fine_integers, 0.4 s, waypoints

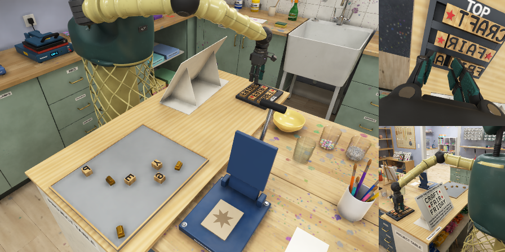R 725 325 79, 0 0 -100, 2 -100 0, 42. Base. Camera 1296 -905 770, -51 60 -62, 76 65 0
72464,32483,7944,31381,376,52,4208,0,0,0

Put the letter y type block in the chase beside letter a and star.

72711,24841,8723,31226,2959,-19,4620,-1,4,4
